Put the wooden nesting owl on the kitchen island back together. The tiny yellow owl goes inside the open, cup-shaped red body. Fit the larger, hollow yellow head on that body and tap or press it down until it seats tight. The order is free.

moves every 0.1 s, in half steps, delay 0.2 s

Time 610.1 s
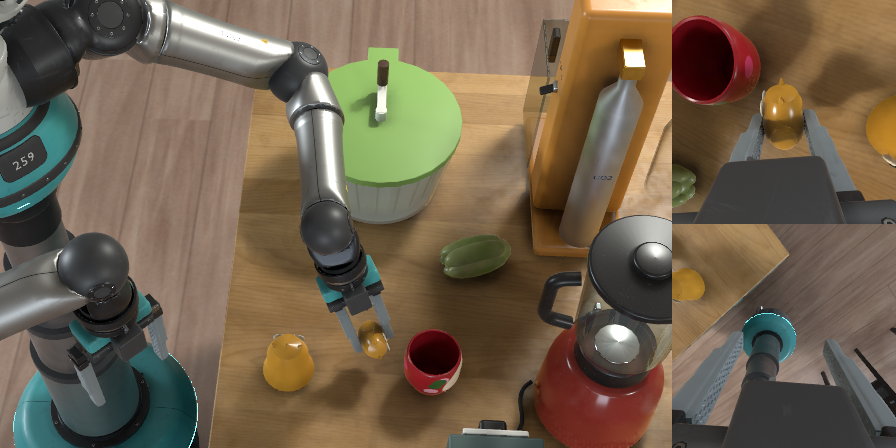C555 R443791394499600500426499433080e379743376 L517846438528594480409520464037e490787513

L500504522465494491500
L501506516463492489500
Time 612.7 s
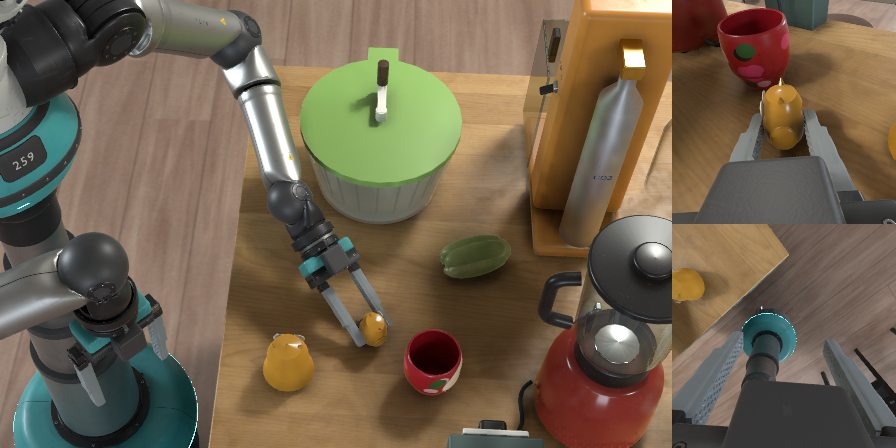C555 R443791394499600500426499433080e379743376 L518855443553545428420500440037e464801544

L500500500
L500500500500500500519
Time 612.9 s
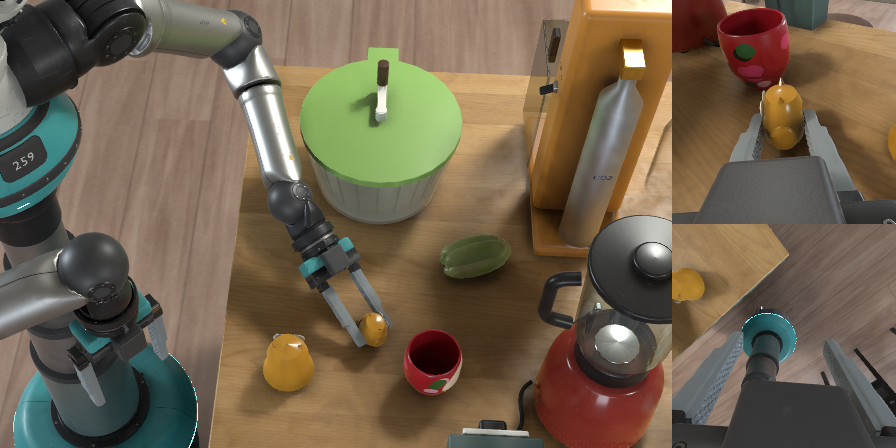C555 R443791394499600500426499433080e379743376 L518855443553545428420500441037e464801544

hold
hold
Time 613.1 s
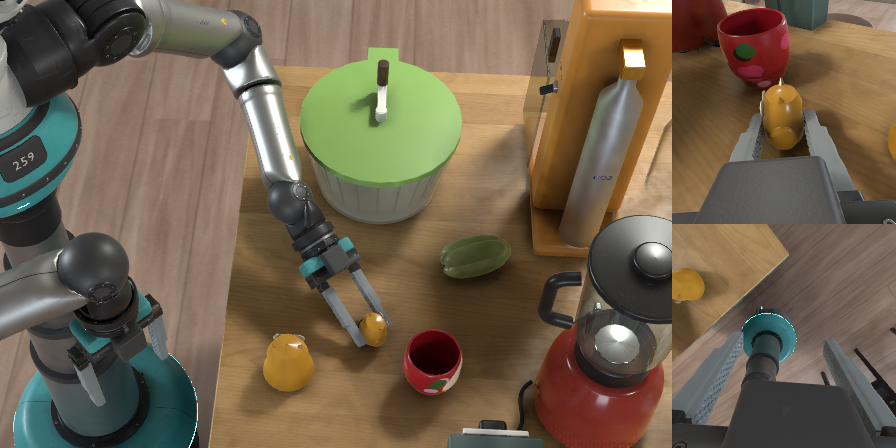C555 R443791394499600500426499433080e379743376 L519855443553545428420500441038e464801544

hold
L500500500502500502500
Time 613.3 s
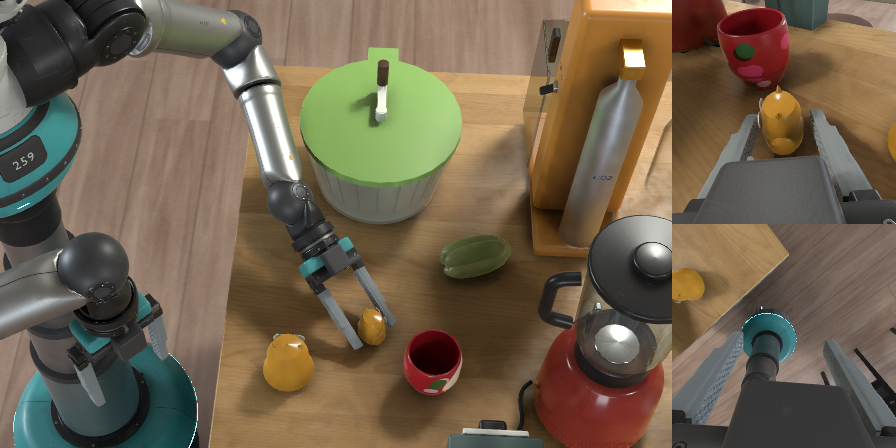C555 R443791394499600500426499433080e379743376 L518855443553545428420500441055e464801544

L498498498511500509500
L496496500523500516500
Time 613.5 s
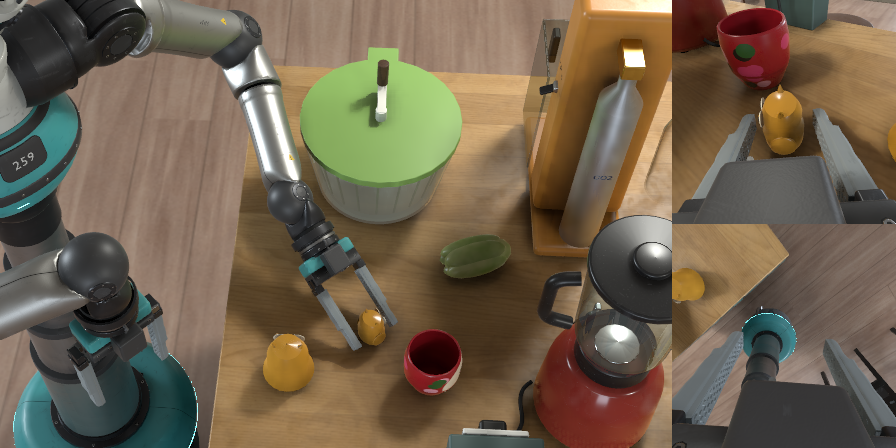C555 R443791394499600500426499433080e379743376 L518855443553545428420500441056e464801544

L498494504530500522500
L498492506532500523500
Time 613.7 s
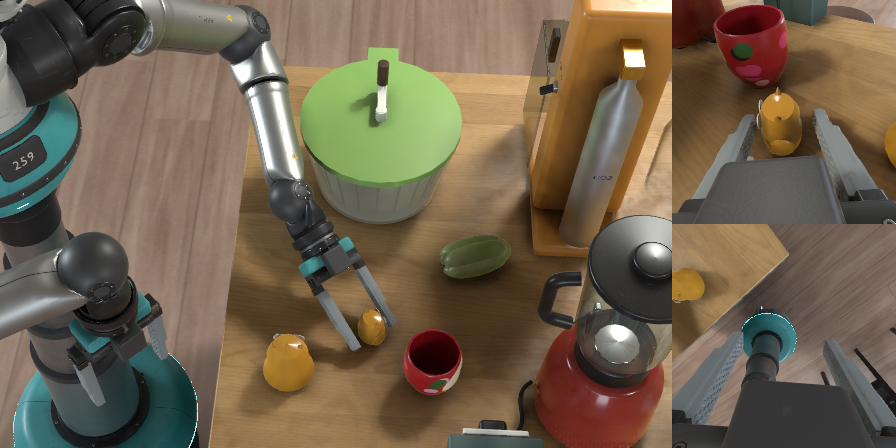C555 R443791394499600500426499433080e379743376 L518854443551551431420500440056e468799544

L497486506532502521500
L497480506530502522500
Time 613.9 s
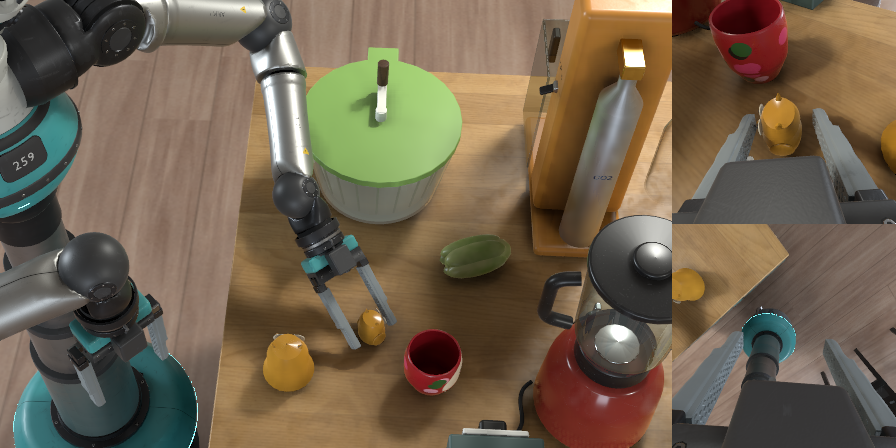C555 R443791394499600500426499433080e379743376 L518853444547563438420500440056e476791542

L496476504530502524500
L498474502530502524500
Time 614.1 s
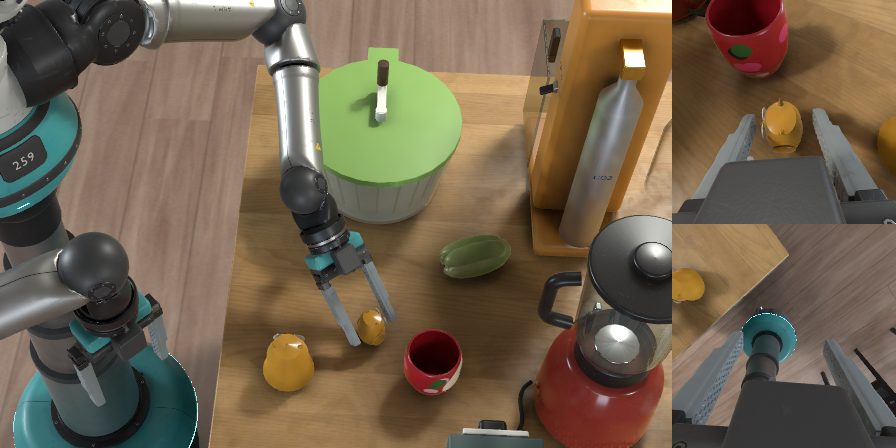C555 R443791394499600500426499433080e379743376 L518852444543570443420501441056e482785540

L498474502530500522500
L498476500530500522500
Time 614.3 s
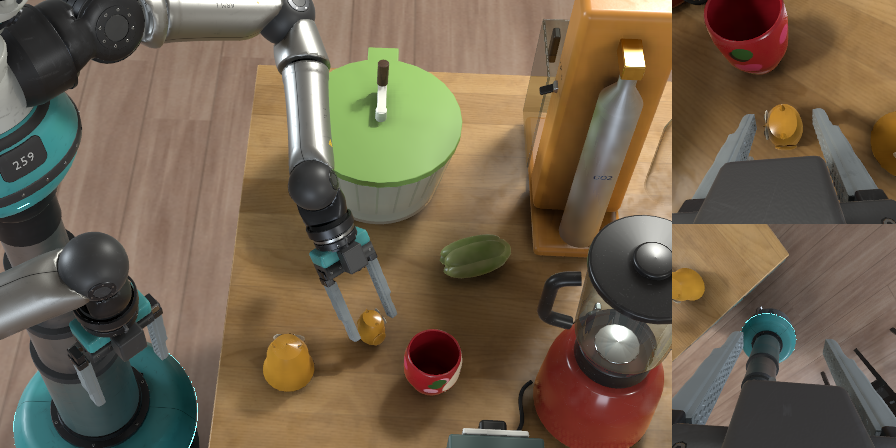C555 R443791394499600500426499433080e379743376 L518849445535582454419501441056e485781537

L498478500530502524500
L500480500530502524500
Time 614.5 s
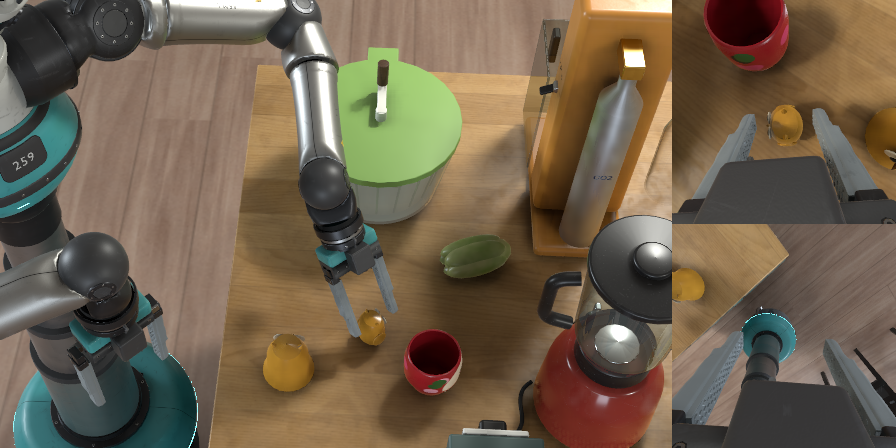C555 R443791394499600500426499433080e379743376 L518846445528589463419501441056e488780533

L500482502530500522500
L498484502530500522500
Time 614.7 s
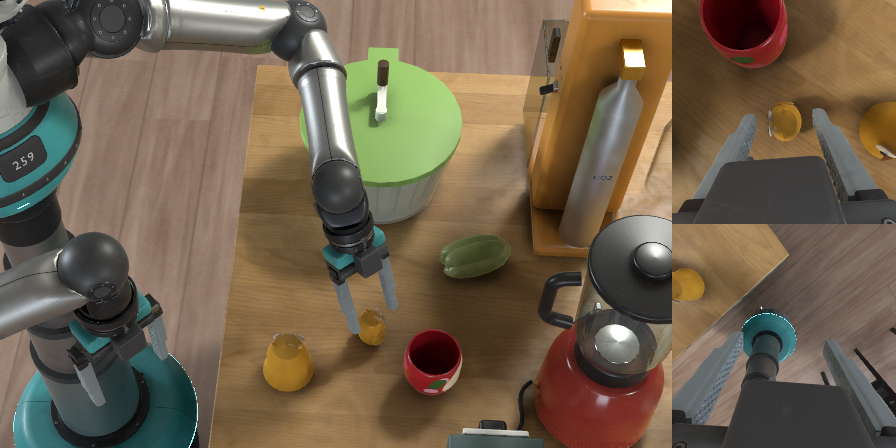C555 R443791394499600500426499433080e379743376 L518843445520594473418500442056e490781528

L498486504530500522500
L498488504528502520500
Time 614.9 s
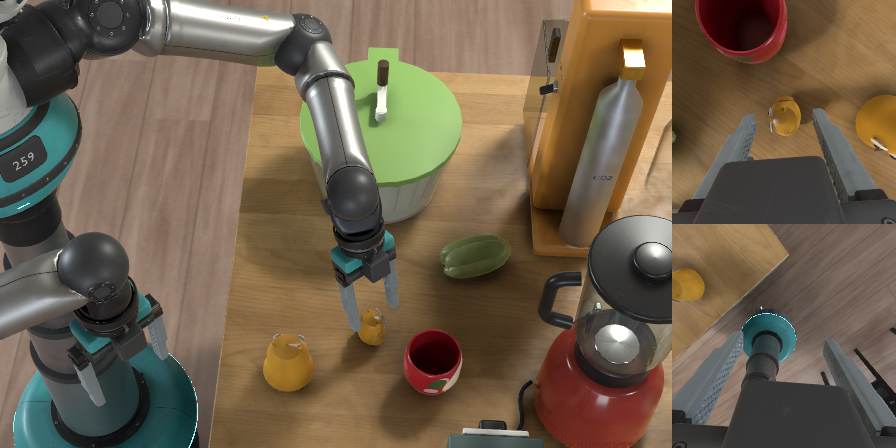C555 R443791394499600500426499433080e379743376 L518841445512598484418500443056e491781521

L498494502519502510500
L498498500506500503500
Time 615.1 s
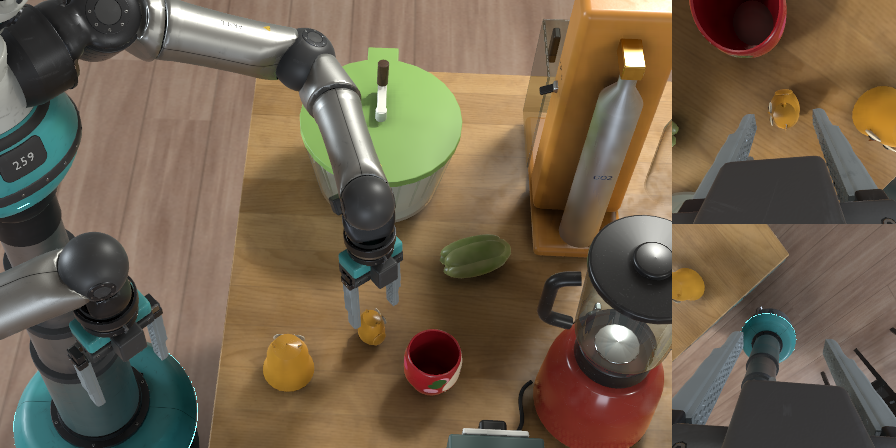C555 R443791394499600500426499433080e379743376 L517840445504600494418500443056e493781514

hold
hold
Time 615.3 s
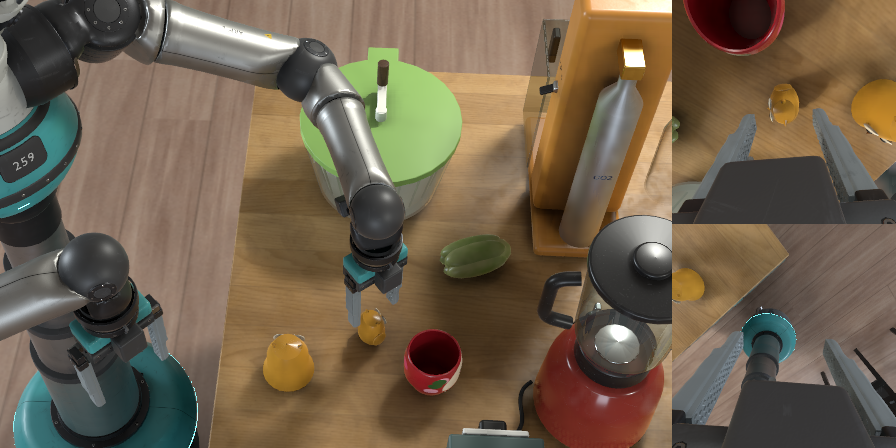C555 R443791394499600500426499433080e379743376 L517839445500600500417500444056e493781509

L500514502
L500526504
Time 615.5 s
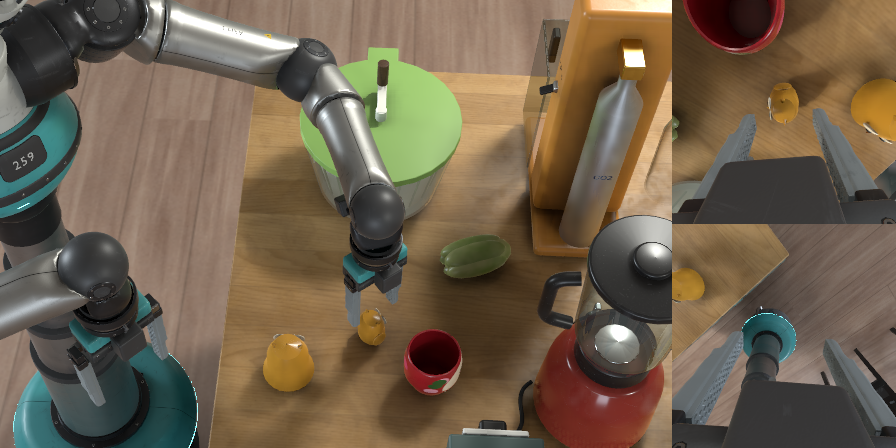C555 R443791394499600500426499433080e379743376 L517839446500600500418500443056e493781509

L500536504
L500540502
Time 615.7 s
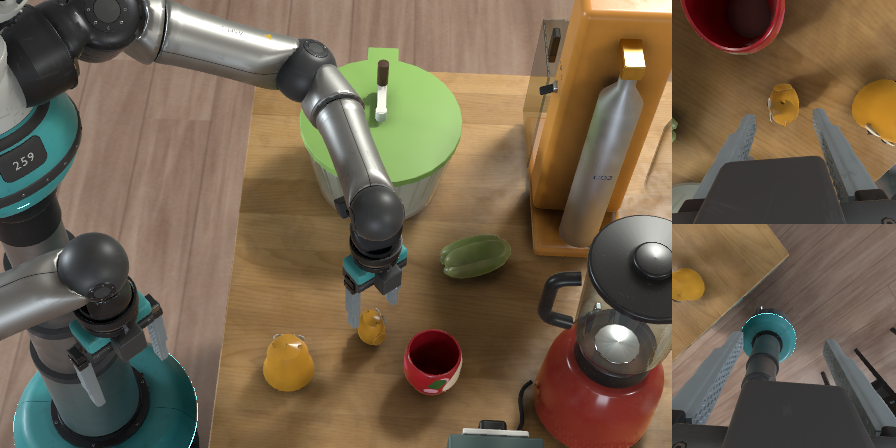C555 R443791394499600500426499433080e379743376 L517841446500600500418500443056e493781509

L500534500
L500524500
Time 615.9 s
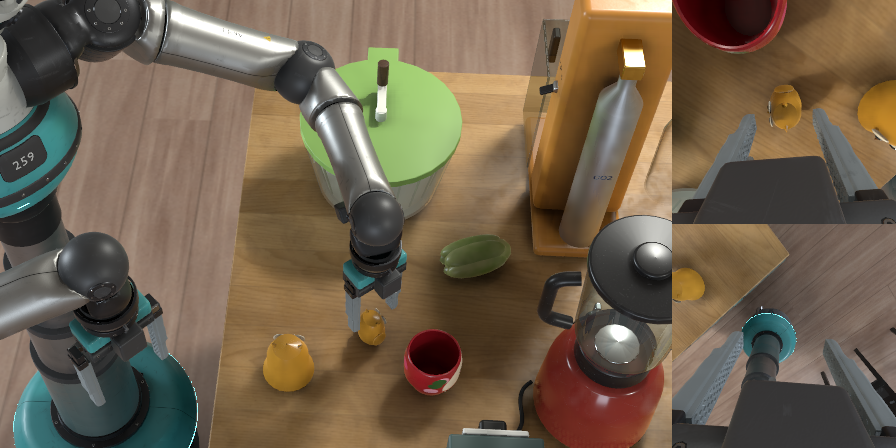C555 R443791394499600500426499433080e379743376 L517845446500600500418500443056e493783509

L500512500
hold
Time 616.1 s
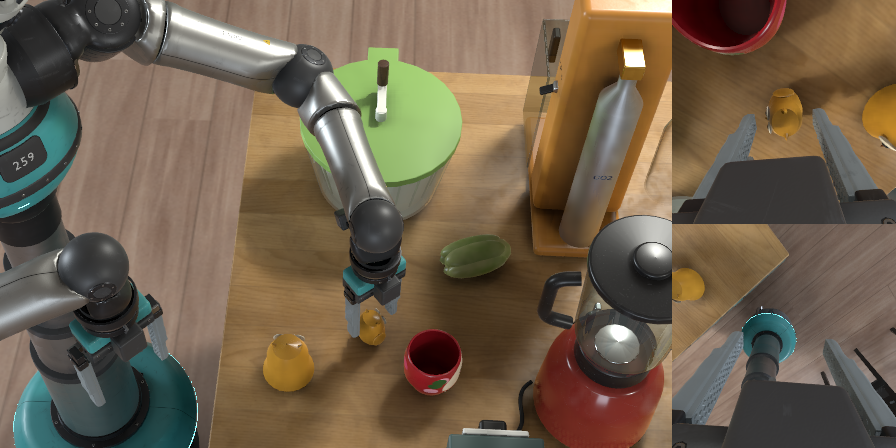C555 R443791394499600500426499433080e379743376 L517849446500600500418500443056e492784509

hold
L500500500500500498497
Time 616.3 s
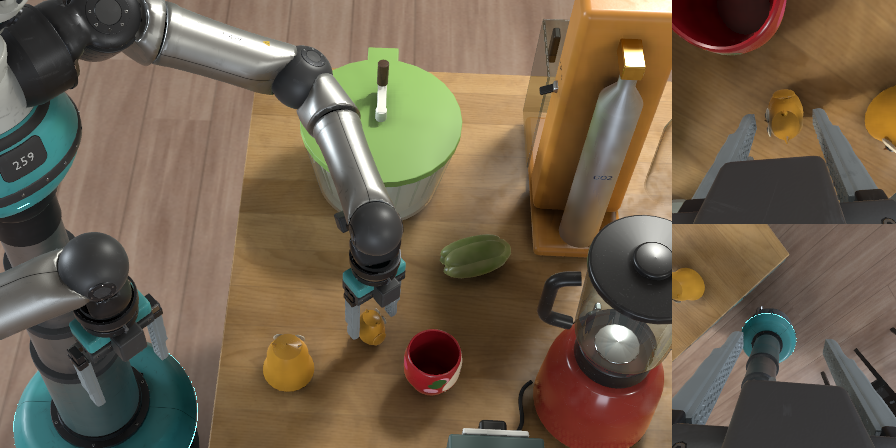C555 R443791394499600500426499433080e379743376 L517850446500600500418500443056e492785509

hold
L500500500500500500497
hold
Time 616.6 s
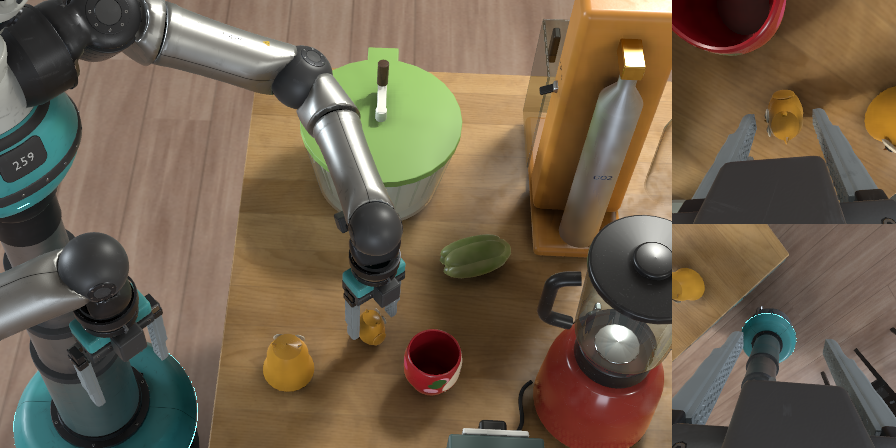C555 R443791394499600500426499433080e379743376 L517850446501600500418500443053e492785509

L500498500500500500497
hold
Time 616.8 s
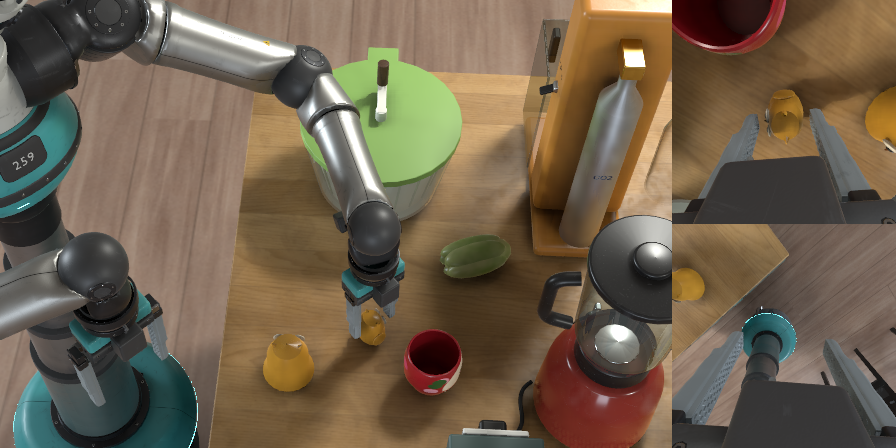C555 R443791394499600500426499433080e379743376 L517850446501600500418501443050e492785509

L500500500500500500497
hold
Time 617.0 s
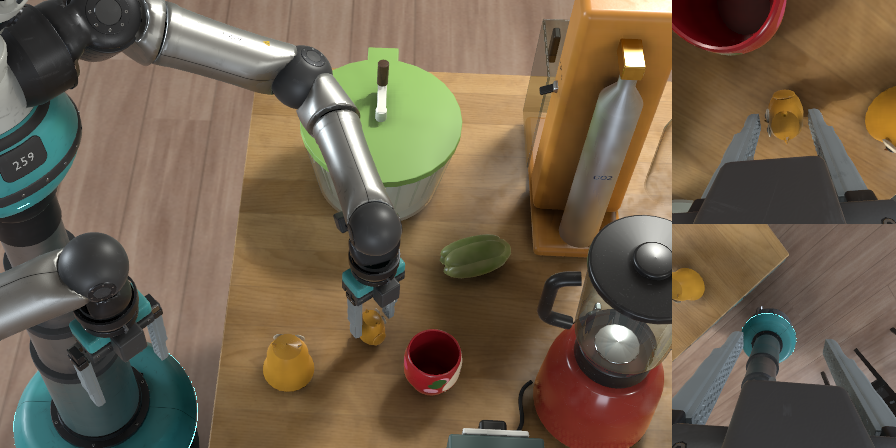C555 R443791394499600500426499433080e379743376 L517850446501600500418501443047e492785509

L500500500500500500497
hold
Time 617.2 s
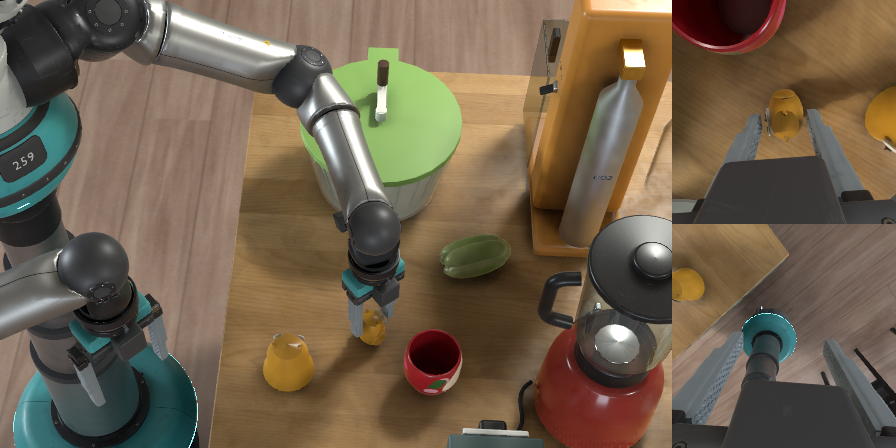C555 R443791394499600500426499433080e379743376 L517849446501600500418501443044e492785509

L500500500500500500497
hold
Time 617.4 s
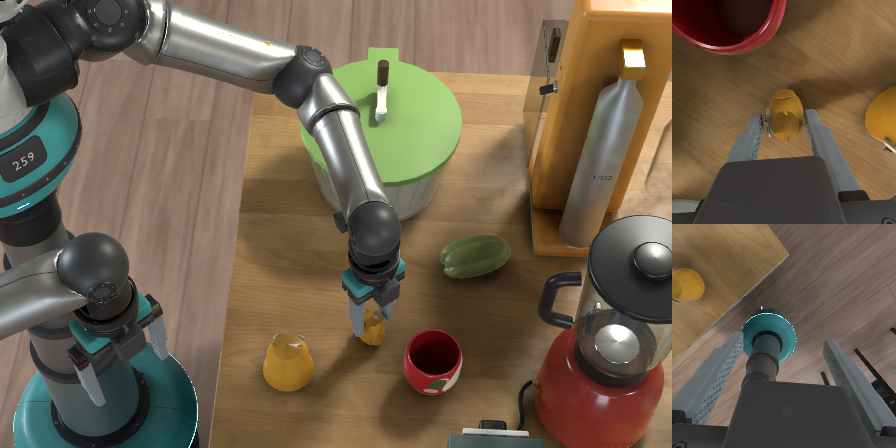C555 R443791394499600500426499433080e379743376 L517850446501600500418501443041e492785509

L500500500500500500497
hold
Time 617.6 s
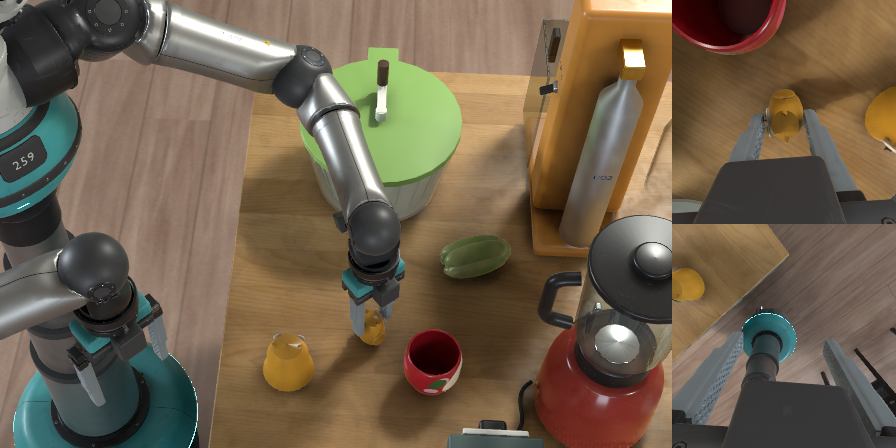C555 R443791394499600500426499433080e379743376 L517849446501600500418501443038e492785509

L500500500500500500497
hold
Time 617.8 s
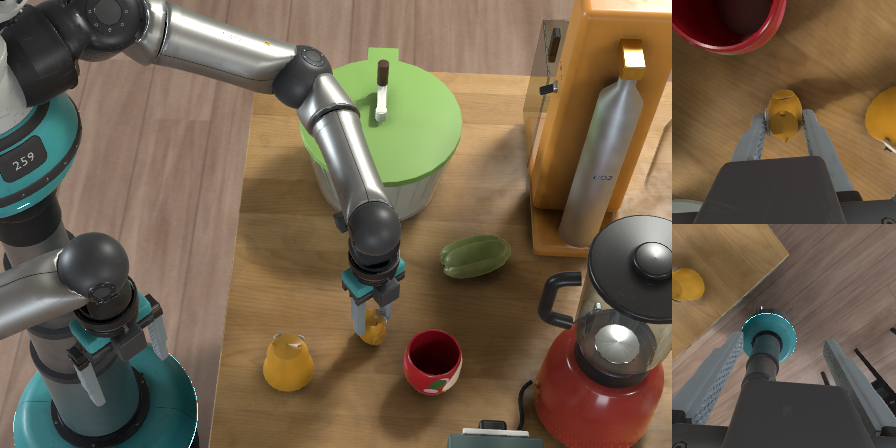C555 R443791394499600500426499433080e379743376 L517849446501600500418501443035e492785509

L500500500500500500497
hold
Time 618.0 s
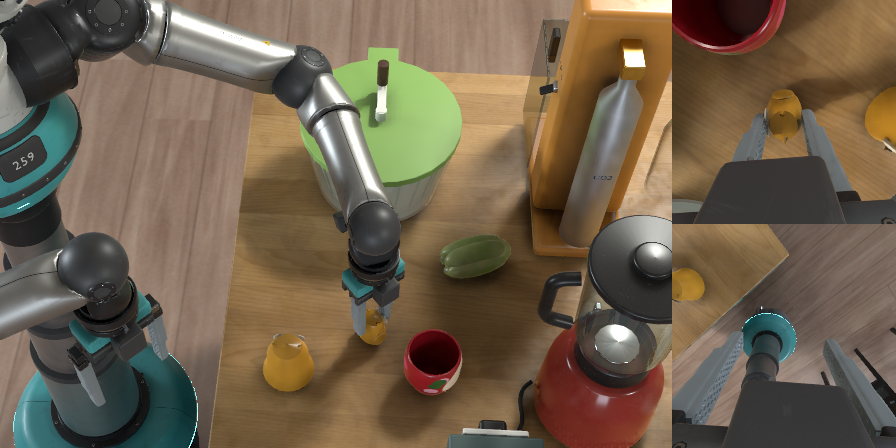C555 R443791394499600500426499433080e379743376 L517849446501600500418501443034e492785509

L500498500500500500497
L500482500
L500458500500500500497
L502432500500500498500
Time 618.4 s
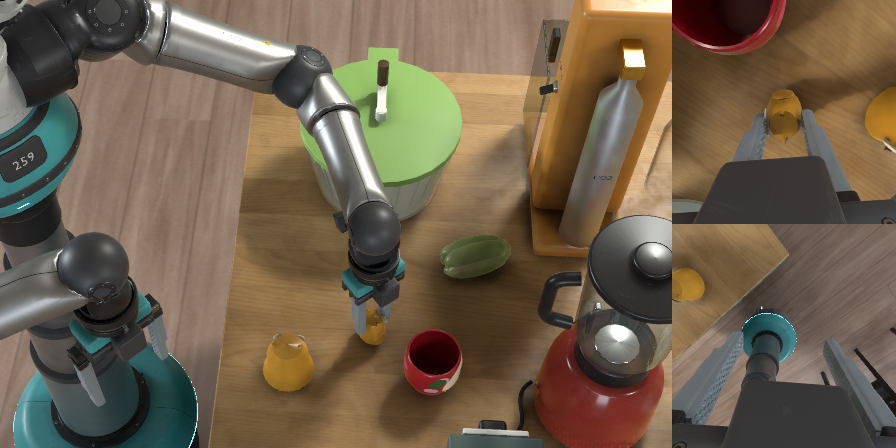C555 R443791394499600500426499433080e379743376 L517849446501600500418501443033e492785509

L506416496498500498500
L519414484498500498500
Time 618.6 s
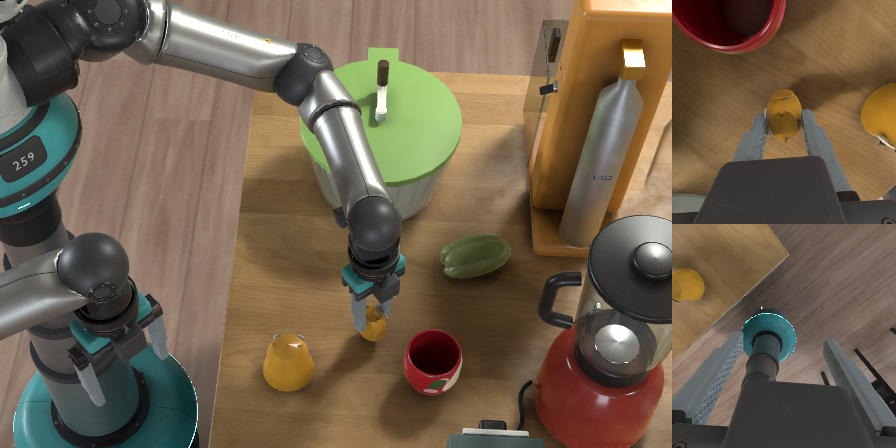C555 R443791394499600500426499433080e379743376 L517845446501600500418501443033e492783510

L534426473500500498500e513466465
L553452456500500498500
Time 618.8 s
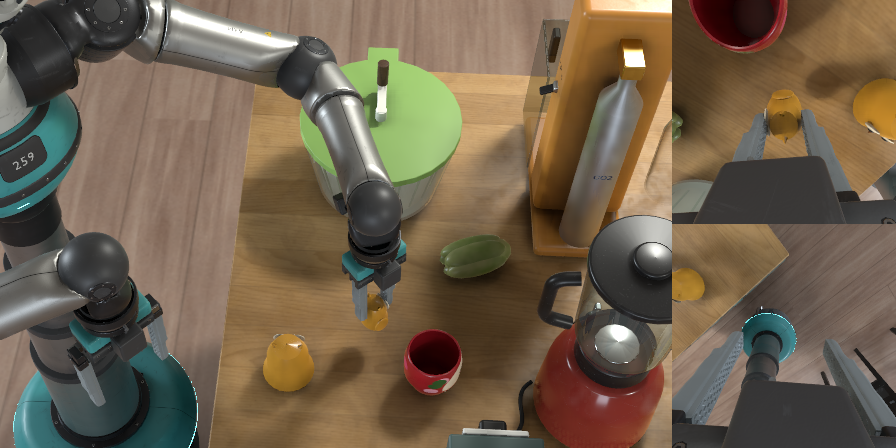C555 R443791394499600500426499433080e379743376 L518836446502600499418501443033e494780510

L566476444498500498500
L566490444498500496500
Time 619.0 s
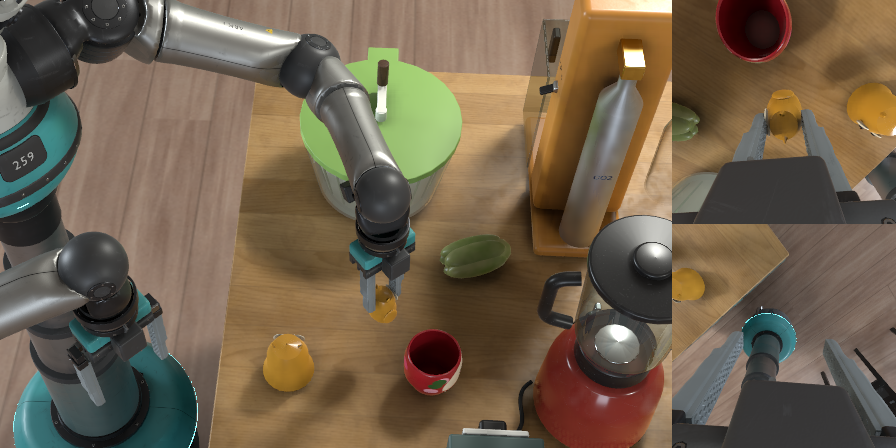C555 R443791394499600500426499433080e379743376 L521828443503600498418501443033e495777506

L558498453
L543500464500500496500
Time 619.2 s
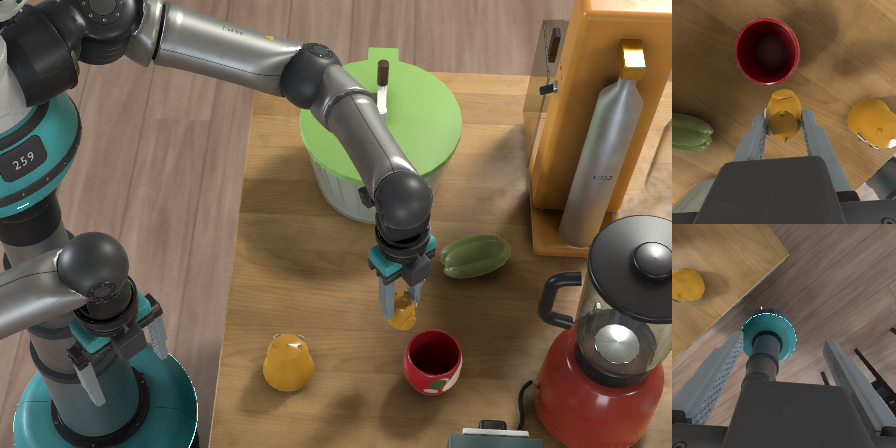C555 R443791394499600500426499433080e379743376 L528825437503600498418501443033e495774498

L528502476498500496500
L515502489
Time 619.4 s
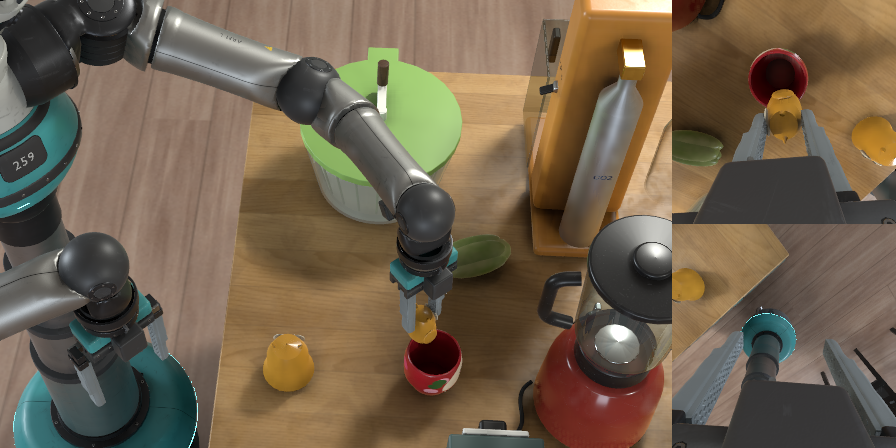C555 R443791394499600500426499433080e379743376 L534824432504600497418502443033e495772489

hold
L502500500500500498500
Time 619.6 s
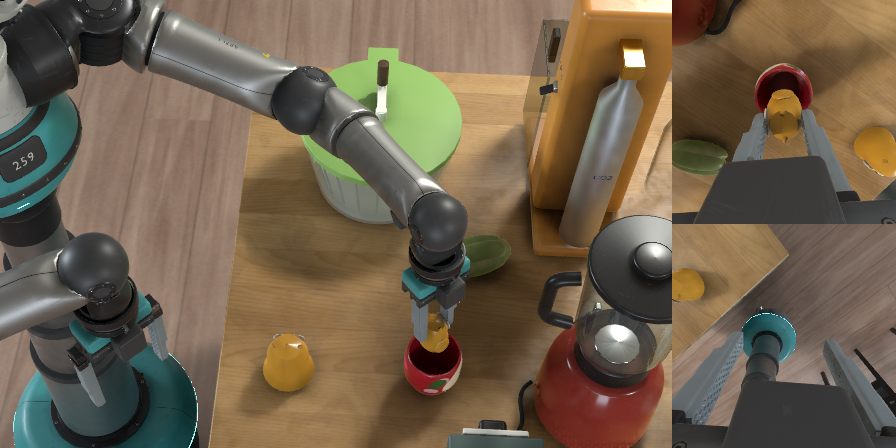C555 R443791394499600500426499433080e379743376 L538824429505600497418502443033e494770485

hold
L500504500
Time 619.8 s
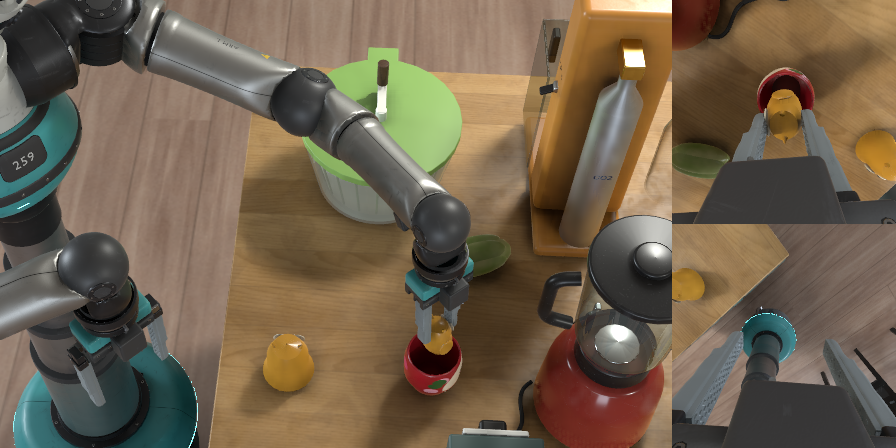C555 R443791394499600500426499433080e379743376 L538824429505600496418502443033e494770484

L502520498
L502538498
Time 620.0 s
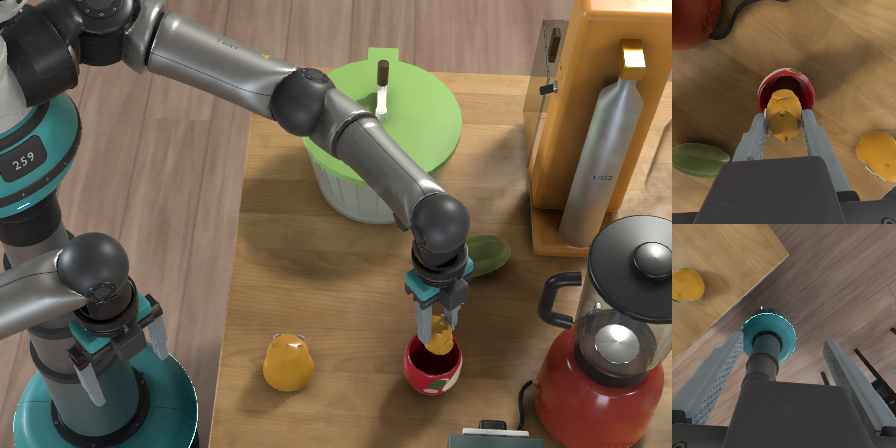C555 R443791394499600500426499433080e379743376 L538824429506600496418503443033e494770484

L500558498
L500568500
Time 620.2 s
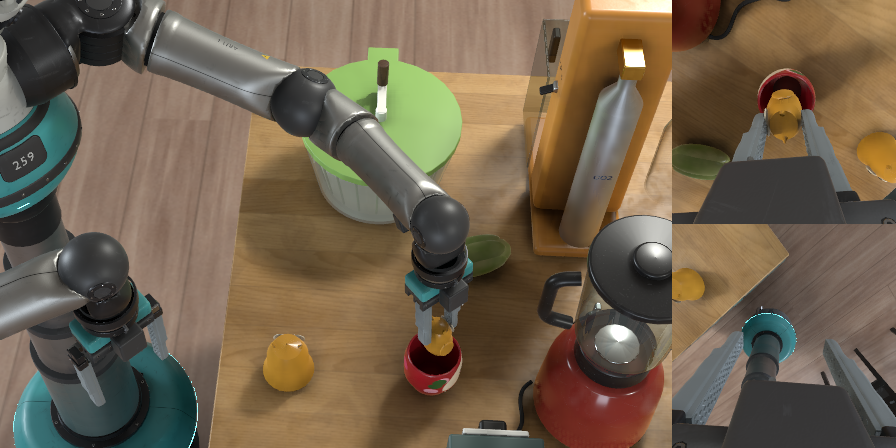C555 R443791394499600500426499433080e379743376 L539825429506600496418503443033e493771484

L500570500
L500564500
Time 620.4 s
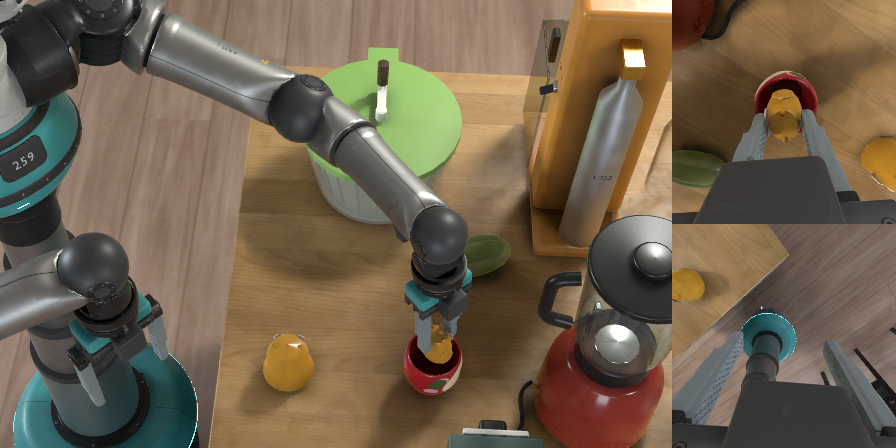C555 R443791394499600500426499433080e379743376 L539832428506600496418503443033e493773483

L502550500
L500534500
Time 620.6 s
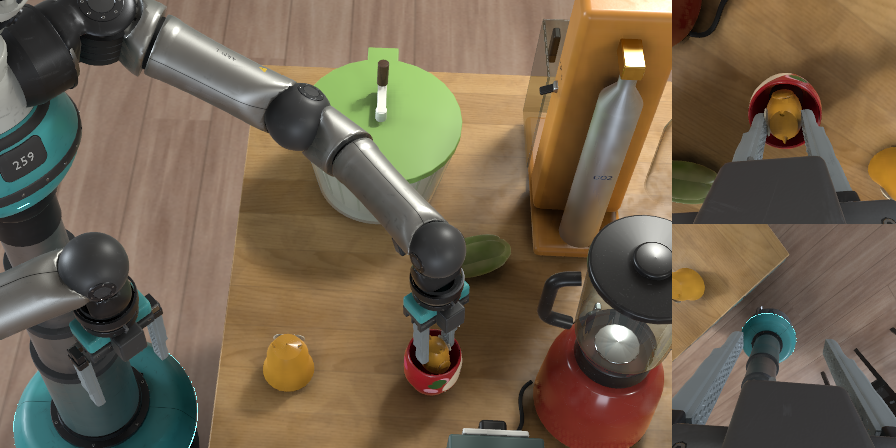C555 R443791394499600500426499433080e379743376 L539838428506600496418503443033e491776482

L500516500
L500506500
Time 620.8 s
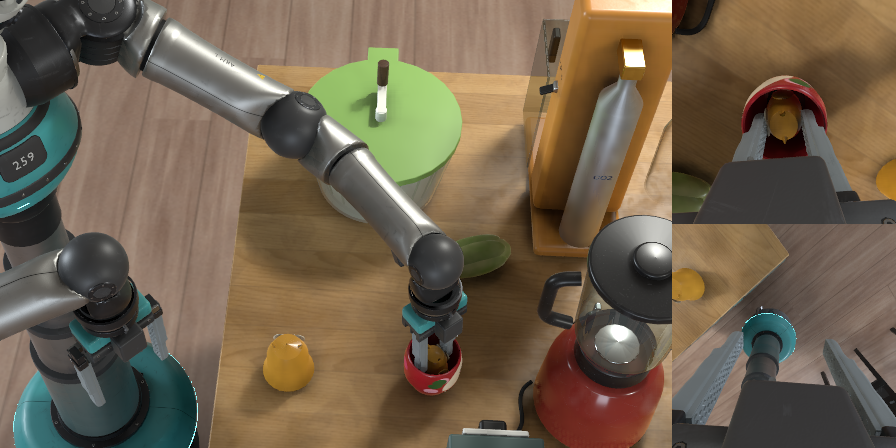C555 R443791394499600500426499433080e379743376 L539846428506600496418503443033e490778480

hold
hold
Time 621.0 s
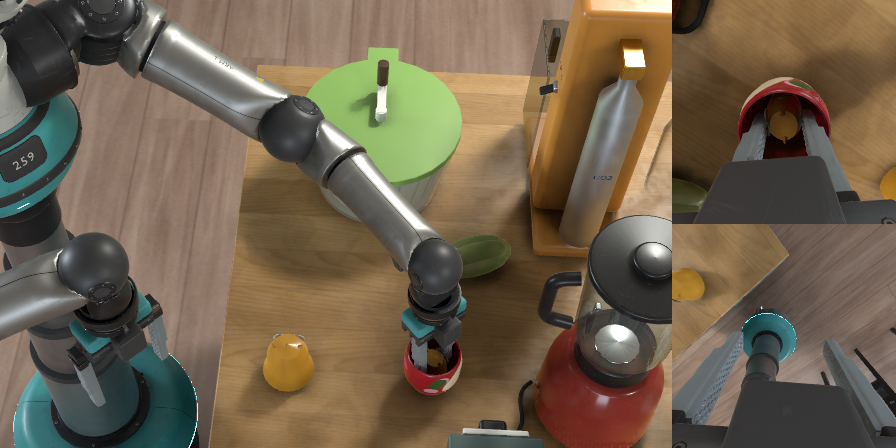C555 R443791394499600500426499433080e379743376 L539848429506600496418503443033e489778480

L500498498500500500504
hold
